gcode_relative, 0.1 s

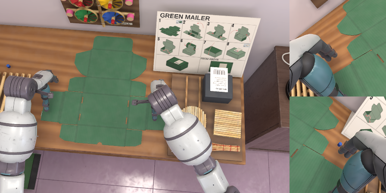R 846 -46 902, -21 1 -98, 98 -6 -21, 119, tips 21 -14 152, 30 130 154, 6 130 155. L 874 413 911, -20 3 -98, -98 5 21, 119, tips 21 14 152, 30 -130 154, 6 -130 154. Base. Camera 462 -13 2100, 32 1 -95, 2 -100 0

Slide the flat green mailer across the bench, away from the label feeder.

T1 G91 G1 X2.8 Y2.1 Z-11.7
T2 G91 G1 X1.9 Y-1.8 Z-12.9
